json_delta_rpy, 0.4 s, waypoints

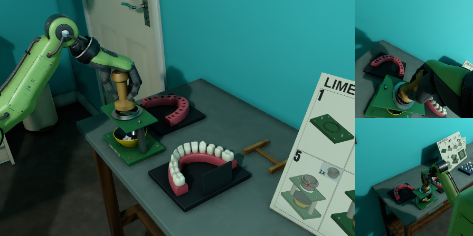R 548 -201 161, 5 -1 -100, 99 -16 5, 19, tips 14 29 124, 22 63 126, 3 62 125, -13 57 122. Base. Camera 296 -1039 589, 37 78 -51, 88 -47 -7

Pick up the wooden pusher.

{"arm": {"position": {"x": 0.1, "y": 0.8, "z": -3.9}, "rotation": {"roll": 0.0, "pitch": 0.0, "yaw": 0.5}, "grip": 0.05, "thumb": {"thumb_x": 2.7, "thumb_y": 26.0, "thumb_z": -9.0}, "index": {"index_x": -2.2, "index_y": -17.0, "index_z": -6.1}, "middle": {"middle_x": 1.3, "middle_y": -9.0, "middle_z": -3.7}, "ring": {"ring_x": 0.0, "ring_y": -0.2, "ring_z": -0.1}}, "base": {"forward": 0.2, "left": 0.0, "turn_left": 0.0}}
